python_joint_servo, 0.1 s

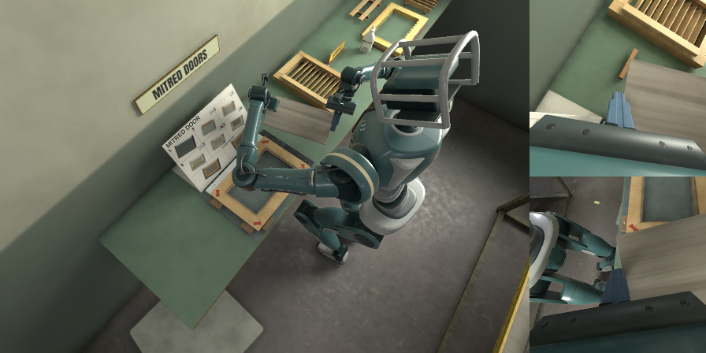R joints 54 41 -57 134 -85 80 -29, 255 -32 130, -27 56 -79, 91 41 -2, 0. L joints 70 38 -65 99 -99 75 -10, 520 83 130, 22 -45 -87, -91 -41 -1, 0. Torso joints 277. Base. Camera -52 677 1131, 31 -32 -90, -70 -71 1
right.servo_j([0.937, 0.720, -1.002, 2.345, -1.489, 1.400, -0.511])
right.gripper.move(0.000)
left.servo_j([1.224, 0.664, -1.130, 1.724, -1.735, 1.309, -0.182])
left.gripper.move(0.000)
torso.move(0.277)
base.move(0.000, 0.000, 0.000)

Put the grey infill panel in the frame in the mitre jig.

right.servo_j([0.939, 0.721, -0.999, 2.345, -1.500, 1.394, -0.510])
left.servo_j([1.224, 0.662, -1.129, 1.727, -1.723, 1.313, -0.182])
base.move(-0.005, -0.018, 0.093)
